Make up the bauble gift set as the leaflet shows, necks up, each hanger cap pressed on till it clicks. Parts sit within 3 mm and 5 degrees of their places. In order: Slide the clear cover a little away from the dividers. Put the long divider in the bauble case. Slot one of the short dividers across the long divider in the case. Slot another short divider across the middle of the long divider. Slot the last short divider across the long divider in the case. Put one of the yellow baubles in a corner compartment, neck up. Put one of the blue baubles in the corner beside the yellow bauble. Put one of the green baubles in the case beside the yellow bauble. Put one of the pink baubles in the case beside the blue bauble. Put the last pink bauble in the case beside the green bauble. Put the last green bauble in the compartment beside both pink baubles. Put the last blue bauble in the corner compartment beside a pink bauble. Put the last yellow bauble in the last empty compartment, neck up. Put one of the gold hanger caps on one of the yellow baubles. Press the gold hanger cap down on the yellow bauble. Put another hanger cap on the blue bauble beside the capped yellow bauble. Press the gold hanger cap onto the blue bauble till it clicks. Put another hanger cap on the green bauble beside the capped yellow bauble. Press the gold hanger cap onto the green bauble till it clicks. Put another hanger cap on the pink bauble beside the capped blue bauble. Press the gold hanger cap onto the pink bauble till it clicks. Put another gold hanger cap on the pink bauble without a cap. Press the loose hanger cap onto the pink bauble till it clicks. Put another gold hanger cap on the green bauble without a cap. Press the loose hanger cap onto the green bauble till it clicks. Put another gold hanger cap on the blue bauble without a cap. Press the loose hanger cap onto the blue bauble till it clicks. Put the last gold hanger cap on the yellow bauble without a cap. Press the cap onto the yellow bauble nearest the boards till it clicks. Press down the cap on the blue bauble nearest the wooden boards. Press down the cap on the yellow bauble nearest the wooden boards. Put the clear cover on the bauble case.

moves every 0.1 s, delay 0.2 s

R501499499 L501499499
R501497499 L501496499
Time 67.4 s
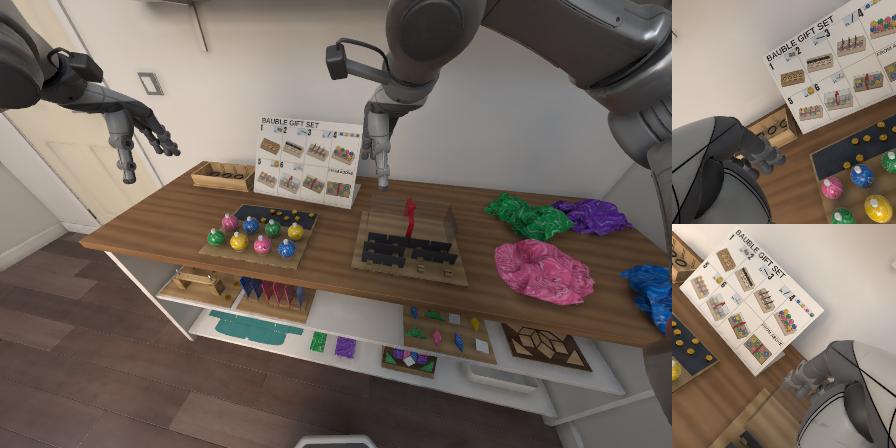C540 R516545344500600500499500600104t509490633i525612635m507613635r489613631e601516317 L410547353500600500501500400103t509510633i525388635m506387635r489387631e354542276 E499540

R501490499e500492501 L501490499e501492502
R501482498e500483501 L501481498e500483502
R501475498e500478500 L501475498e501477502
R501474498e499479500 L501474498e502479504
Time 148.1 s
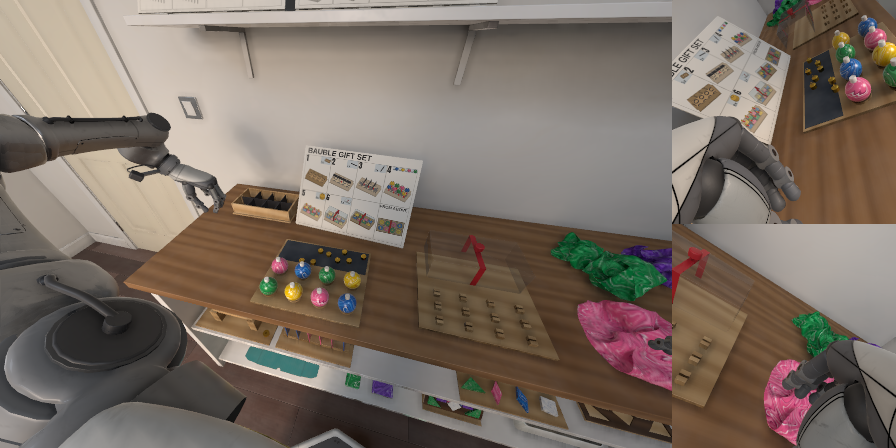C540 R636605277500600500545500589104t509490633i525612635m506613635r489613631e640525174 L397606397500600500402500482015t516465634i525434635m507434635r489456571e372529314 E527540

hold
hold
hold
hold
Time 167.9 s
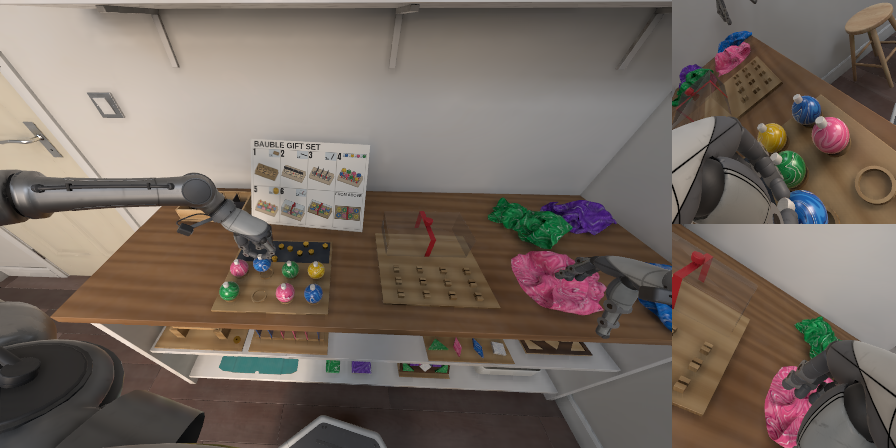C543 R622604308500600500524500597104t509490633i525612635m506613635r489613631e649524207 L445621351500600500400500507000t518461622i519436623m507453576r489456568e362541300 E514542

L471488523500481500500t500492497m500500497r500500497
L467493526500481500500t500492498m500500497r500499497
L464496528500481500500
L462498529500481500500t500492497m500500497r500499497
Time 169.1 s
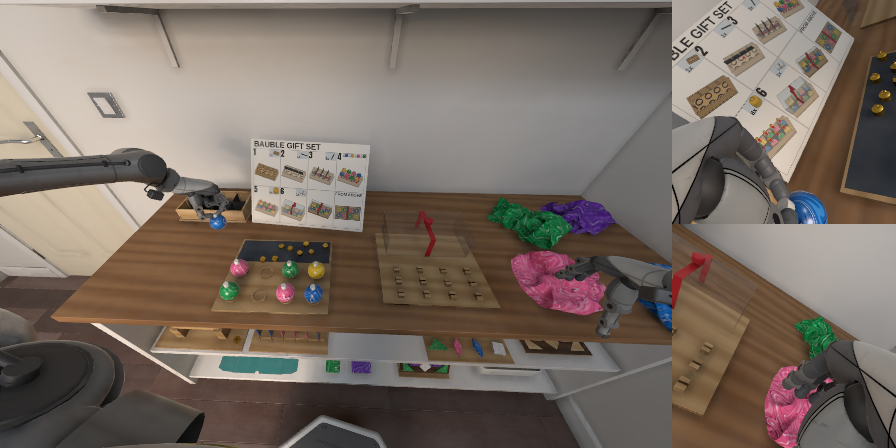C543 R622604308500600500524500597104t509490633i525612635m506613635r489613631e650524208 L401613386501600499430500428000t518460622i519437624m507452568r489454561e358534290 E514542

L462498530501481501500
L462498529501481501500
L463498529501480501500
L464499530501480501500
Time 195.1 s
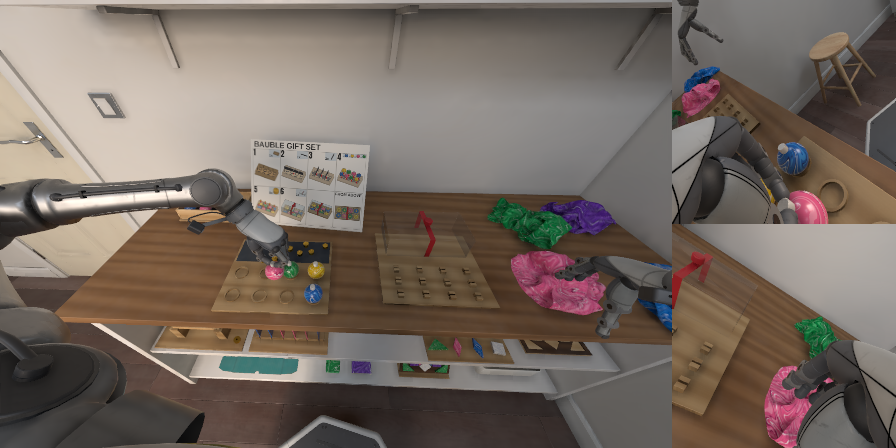C543 R622604308500600500524500597104t509490633i525612635m506613635r489613631e649525208 L456617342500600500404500528000t518461622i519437624m507453575r489456567e364550304 E514542

L469494540500481500500t500493497m500500497r500499497
L469494541501481500500
L469494542501481501500t500492497m500500497r500499497e500494499
L469494541501481501500
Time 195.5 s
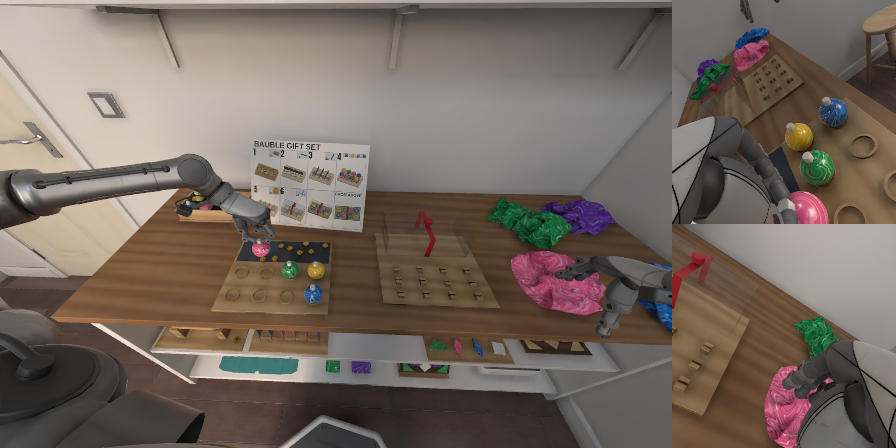C543 R622604308500600500524500597104t509490633i525612635m506613635r489613631e649525208 L442614362501600499400501497000t518461622i519437624m507453571r489456563e361546300 E514542

L469494541501481500500t500493497m500499498r500499498
L470494541501481500500t500493497m500499498r500498499
L470494541501481501500t500493497
L470494541501482501500t500493498m500499499
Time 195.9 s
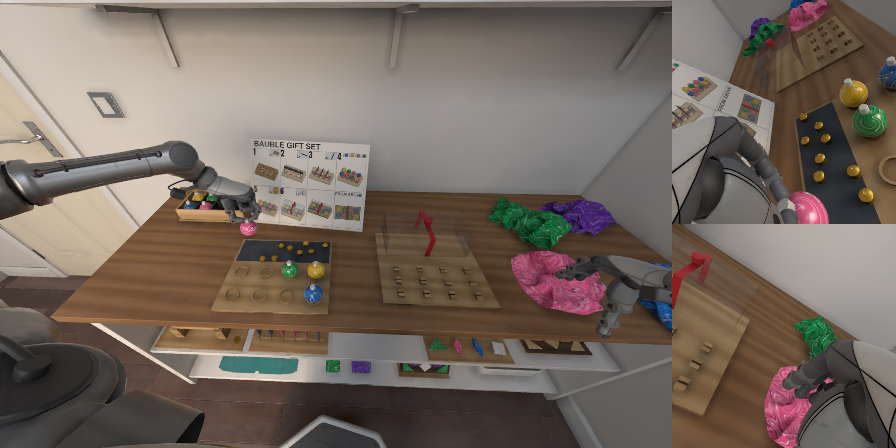C543 R622603308500600500524500597104t509490633i525612635m506613635r489613631e649524207 L430611379501600499404501472000t518461622i519437624m507453569r489455561e362545300 E514542

L469494541501482501500t500493498
L470493541501481501500t500493498
L470494541501481501500t500493498
L470494541501481501500t500493498e513504519
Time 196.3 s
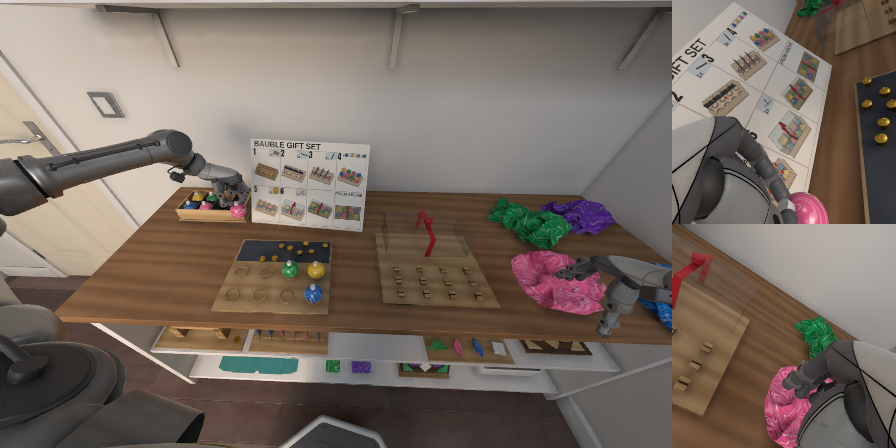C543 R622603308500600500524500597104t509490633i525612635m506613635r489613631e649524207 L417609397501600499416500446001t518461622i519437624m507451568r489453560e364547304 E514542

L470494541501481501500t500493498
L471494541501481501500t500492497
L472496540501481501500t500492497
L474500537501481501500t500493498
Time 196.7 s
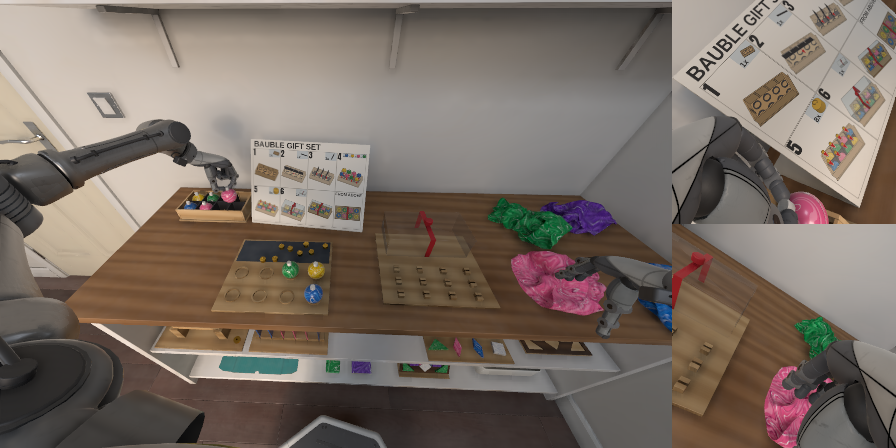C543 R622604308500600500524500597104t509490633i525612635m506613635r489613631e649524207 L402607417501600499437500422001t518461622i519437624m507451568r489453560e371550313 E514542

L476505533501481502500t500493498
L480512527501482502500t500493498i502507496
L486517521501482502500t500493498
L492520513501486502500t500493497
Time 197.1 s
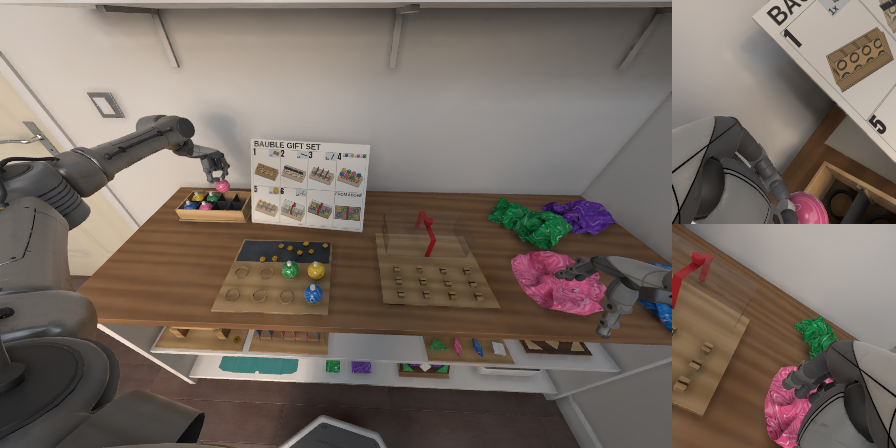C543 R622604307500600500524500597104t509490633i525612635m506613635r489613631e649524207 L392608430502600498458499409001t518461622i519437624m507451568r489453560e378553320 E514542

L497518505502490501500t500493498
L500512501t500492498
L501504499501498501500t500492498
Lt500493498
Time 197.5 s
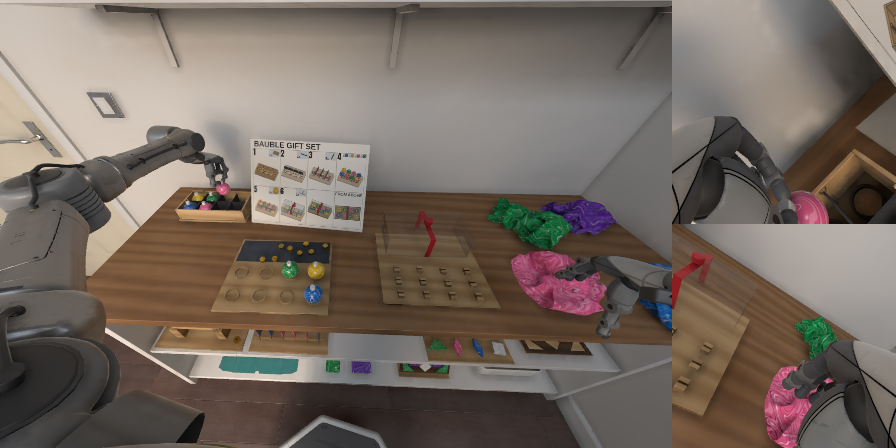C543 R621604307500600500524500597104t509490633i525612635m506613635r489613631e649524207 L388616435501600499476500403001t518461622i520437623m507451568r489453560e382557324 E514542

Lt500493497
Lt500493498
Lt500493498
L500501498t500493498
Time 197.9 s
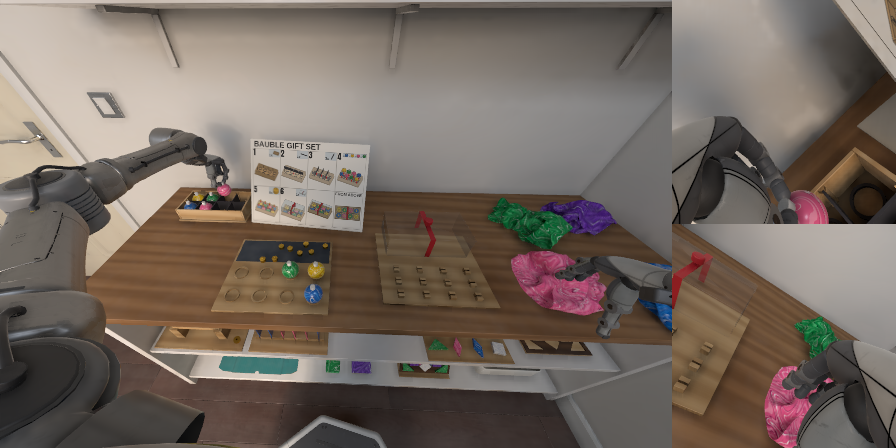C543 R622604307500600500524500597104t509490633i525612635m506613635r489613631e649524207 L388616436500600500477500403001t518461622i520437623m507451568r489453560e381558324 E514542

L500508498500500499500t500493497i500507497
L500516498500501498500t500493497
L500523498t500493497e506510504
L500524499500500499500t500493498
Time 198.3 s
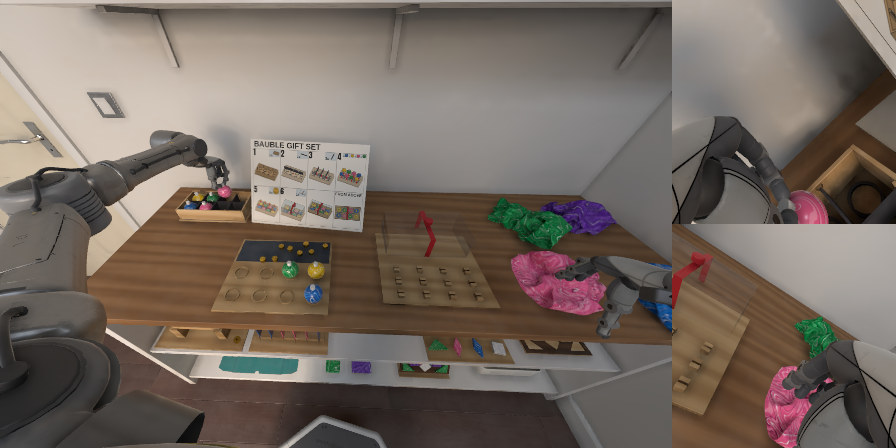C543 R621604307500600500524500597104t509490633i525612635m506613635r489613631e649524207 L388619435501600500476500403001t518461622i519437623m507451568r489453560e381559324 E514542

L500518499t500493498
L500512498t500495499i501505498
L500506498t500499500i500501500
Lt500501500i500499500
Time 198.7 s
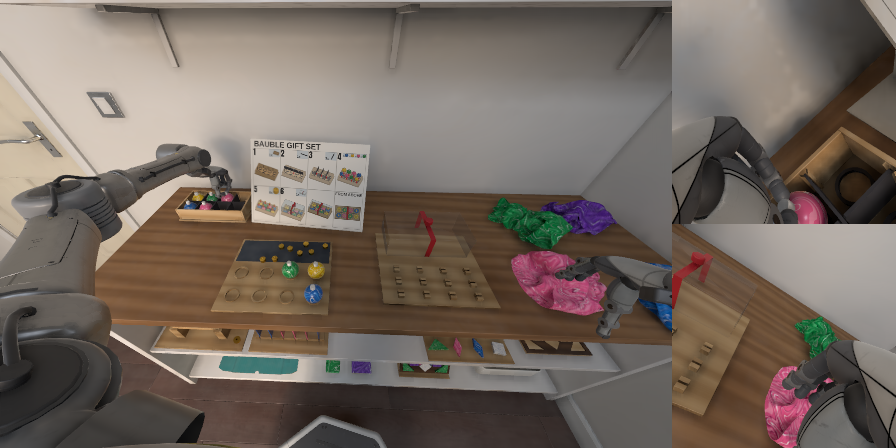C543 R622604307500600500524500597104t509490633i525612635m506613635r489613631e649524207 L389628435503600500476500403001t518461622i519437623m507451568r489453560e383563325 E514542

L500501499
Lt500501500i500499500
Lt500501500i500499500
Lt499504500i499496500
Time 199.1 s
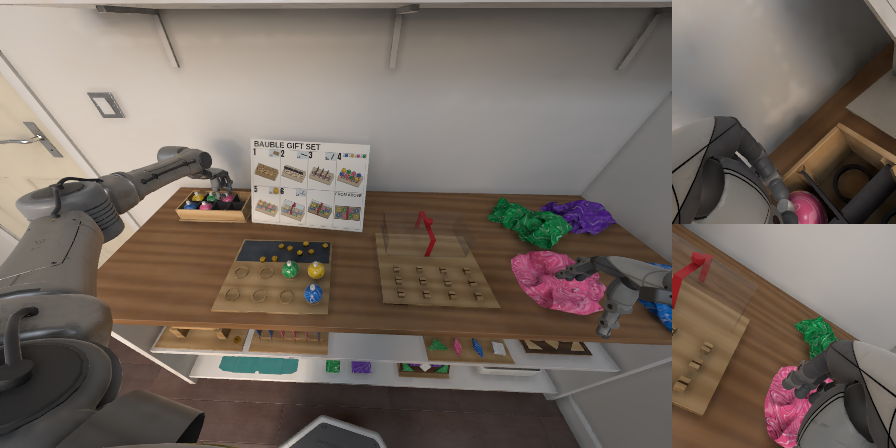C543 R621604307500600500524500597104t509490633i525612635m506613635r489613631e649524207 L388629435503600500476500403003t517463622i519436623m507451568r489453560e384564325 E514542

Lt499507500i499493500m500501505r500502504
Lt499508500i499492500m500501506r500501506
L500495498500501500500t499507500i500496500m500500506r500501506
L501486498500502500500t500502500i500499500m499500507r500501506
L505479494500506500500t500499500i500501500r500502505
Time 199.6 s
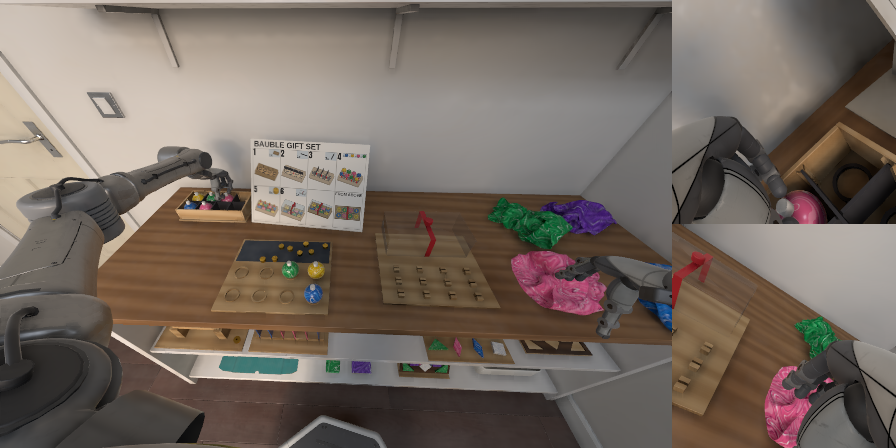C543 R622604307500600500524500597104t509490633i525612635m506613635r489613631e649524207 L388630435503600500476500403012t516469622i518429623m507452572r489455564e384564325 E514542

L511477486500512500500i500501500m500501505
L519480477500517500500t500498500m500500502r500501502
L526486469500519500500r500500501
L532492463500519500500m500500501
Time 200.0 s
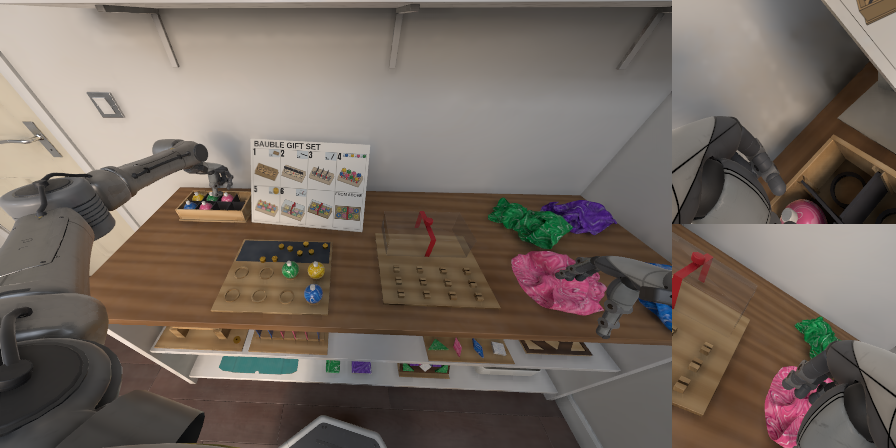C543 R621604307500600500524500597104t509490633i525612635m506613635r489613631e649524207 L391623433502600499467500406014t516471622i518428623m507453579r489456570e381560323 E514542

L534498460500519500500e482492482
L536500459500520499500e485491483
L537501459499520499500
L537501458499520499500
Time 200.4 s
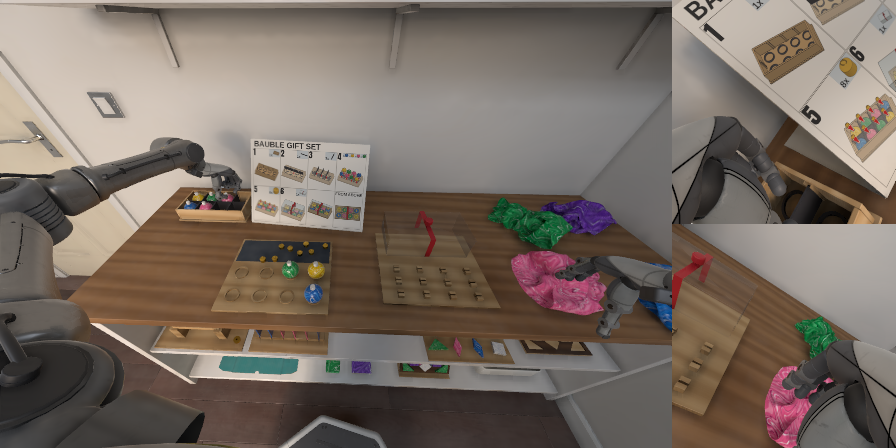C543 R622603307500600500524500597104t509490633i525612635m506613635r489613631e649524207 L403619418501600500442500419012t516470622i518429623m507453580r489457571e371556314 E514542

L537502458499520499500
L537501458499519499500
L537502458499519499500
L536502458499520500500
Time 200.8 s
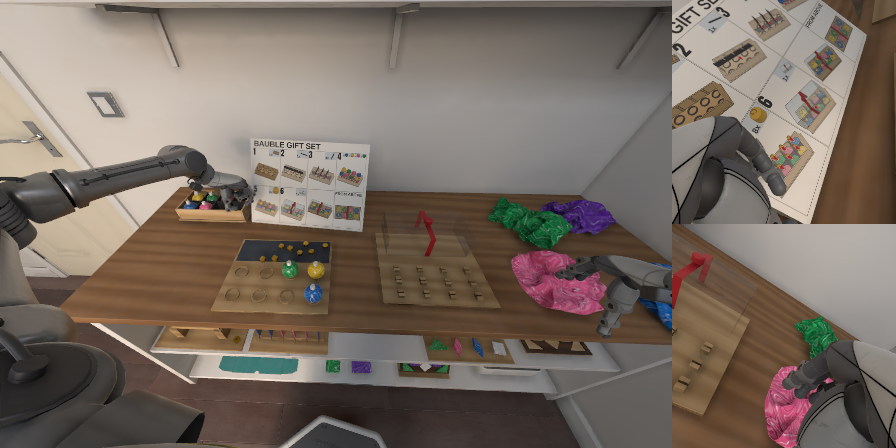C543 R622603308500600500524500597104t509490633i525612635m506613635r489613631e649524207 L421620399501600500419501442012t516470622i518429623m507453580r489457571e365552306 E514542

L537502459499520500500e500499501
L537501459500519499500e500499501
L537501458500519499500e501502502
L537502458499520500500e503505506
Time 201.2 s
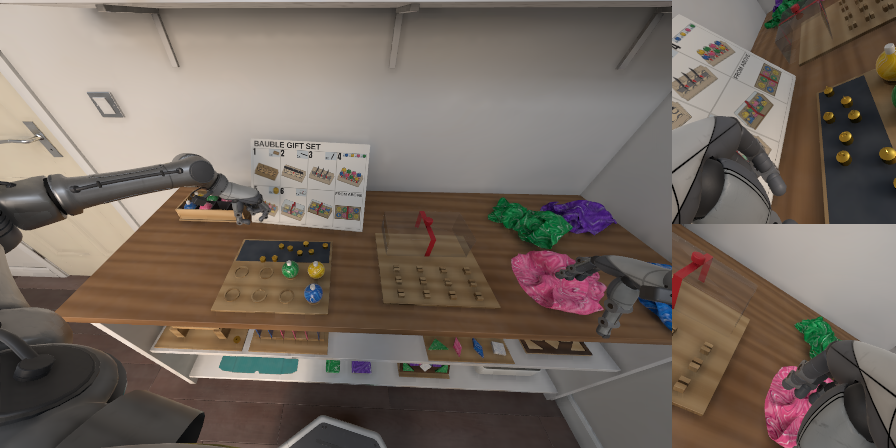C543 R622604308500600500524500597104t509490633i525612635m506613635r489613631e649524208 L437621381500600500405500467012t516470622i518429623m507453580r489457571e364552305 E514542

L537502459499520500500
L536501460499519499500
L534501461499518499500
L529501466500515500500
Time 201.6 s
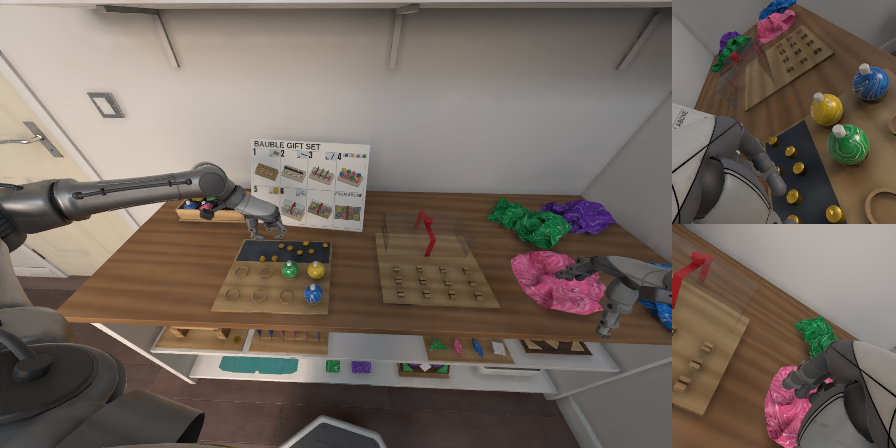C543 R622603308500600500524500597104t509490633i525612635m506613635r489613631e649524208 L451622366500600501400500492012t516470622i518429623m507453580r489457571e365553306 E514542

L521501475500511500500
L513500485499507500500
hold
hold
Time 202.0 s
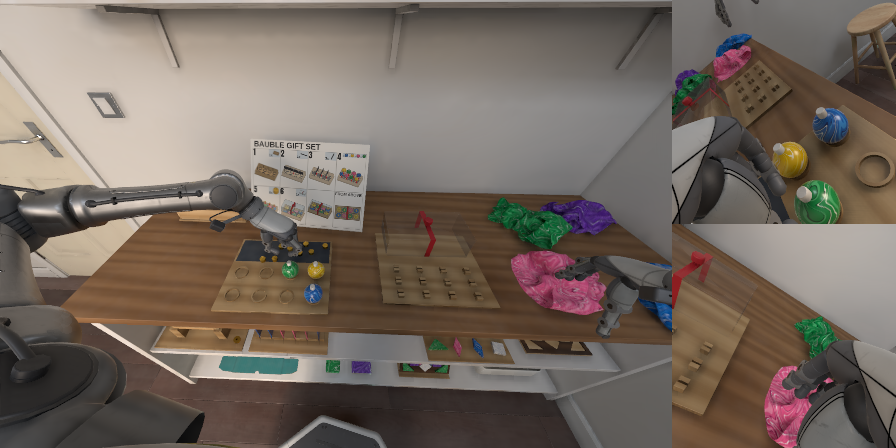C543 R621604308500600500524500597104t509490633i525612635m506613635r489613631e649524208 L463623352500600501401499514012t516470622i518429623m507453580r489457571e368556310 E514542

L499499499500500499500
hold
hold
L502505497
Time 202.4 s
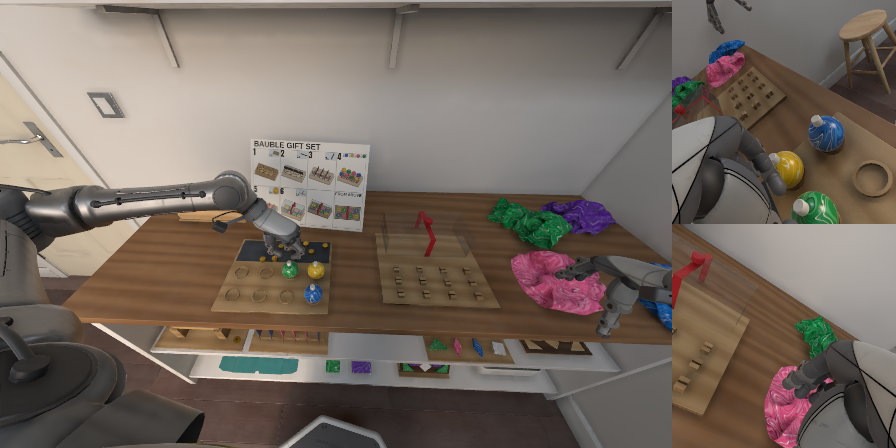C543 R622604308500600500524500597104t509490633i525612635m506613635r489613631e649524207 L464623351500600500401500517012t516470622i518429623m507453580r489457571e368557310 E514542

L504511494t500499500i500501500
L503513495t501495500i501505500
L501513497
L500508499t501495500i500505500
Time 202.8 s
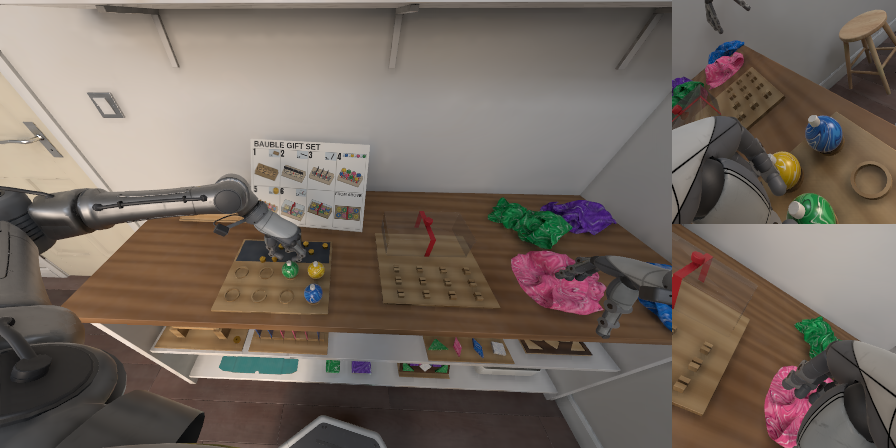C543 R622604308500600500524500597104t509490633i525612635m506613635r489613631e649524207 L465625350500600500401500517012t516469622i518429623m507453580r489457571e369558311 E514542

Lt501495500i500505500
Li500505500
Lt501495500i501505500
L499498499t500501500i501505500
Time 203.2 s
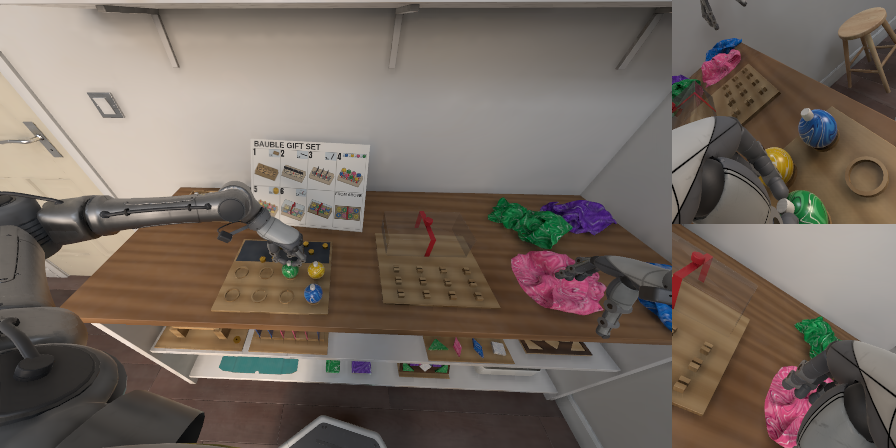C543 R622604308500600500524500597104t509490633i525612635m506613635r489613631e649524207 L465629350500600500401500517004t517464622i518434624m507453580r489457571e369560311 E514542

L498492499500499500500t500498499i500502499
L497483502500496500500t500495498i500504497m500500498r500500499
L488477510500490500500t501491497i501506496m500500496r500500497
L477475519500485500500t501491497i501507496
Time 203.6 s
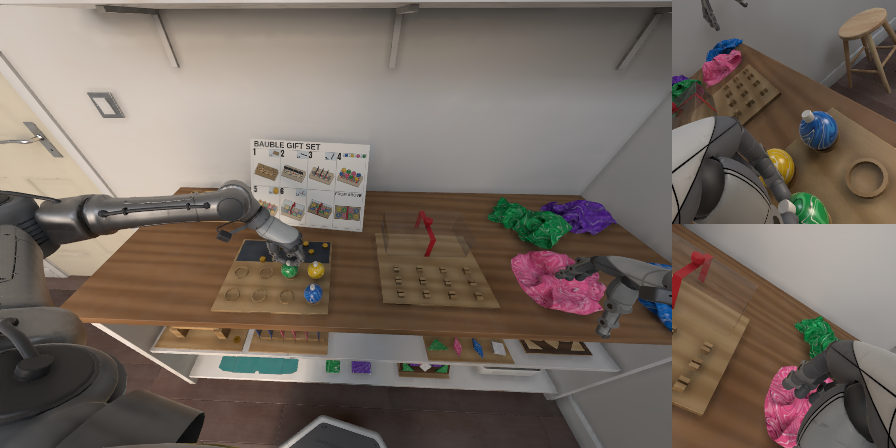C543 R622604308500600500524500597104t509490633i525612635m506613635r489613631e649524207 L465627349500600500401500516002t517464623i519437625m507453580r489457571e369559310 E514542

L468480528500483500500t501492497m500500497r500500497e490478486
L462488534500483500500t500492498m500500497r500500497
L460494536500483500500t500492498i501507497m500500497r500500497
L459496536500484500500t500493498m500500497r500500497
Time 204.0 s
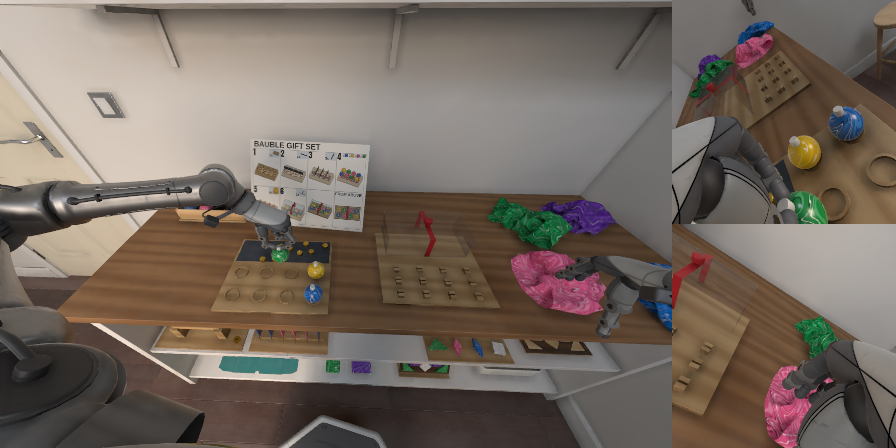C543 R621603308500600500524500597104t509490633i525612635m506613635r489613631e649524208 L457618358500600500400500497000t518462622i519437623m507453576r489456568e365551306 E514542

L459496536500484500500t500493497m500500497r500499497
L460496536501484500500
L460497535501484501500t500493498m500500497r500499497
L460497536500484501500
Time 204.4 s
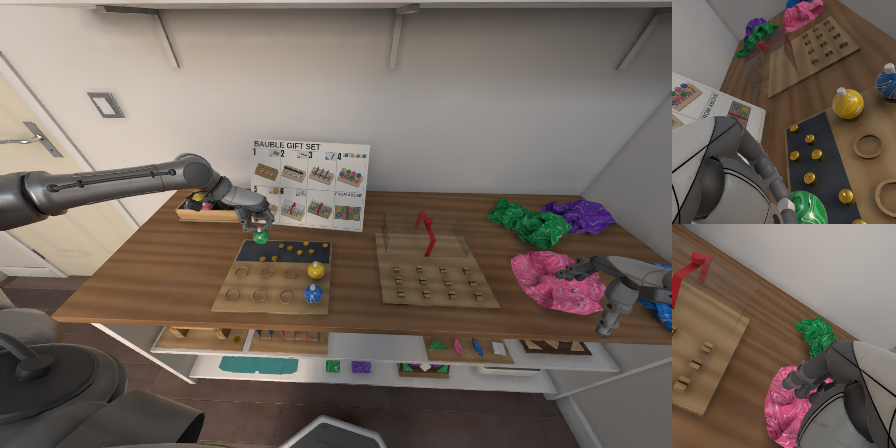C543 R622604308500600500524500597104t509490633i525612635m506613635r489613631e649524207 L439616374501600499404501472000t518461622i519437623m507453573r489456564e362548301 E514542

L460497536500484501500t500493498m500499497r500499498e503500504
L460497536501484501500
L460496536501484501500
L461496536501484501500t500493497m500499499r500499499
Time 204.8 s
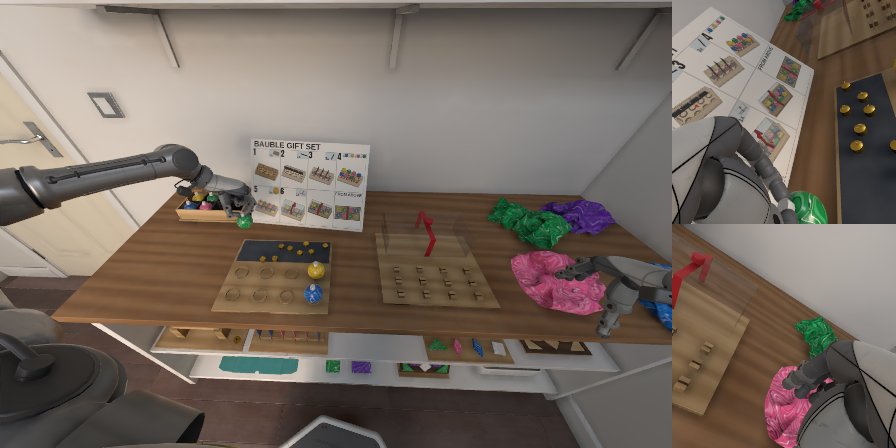C543 R622604308500600500524500597104t509490633i525612635m506613635r489613631e649524207 L422615390501600499413500450000t518461622i519437623m507453569r489455561e362548302 E514542

L460497536501484501500
L461498536501484501500
L462499535501483501500
L465502532501484501500e514507518
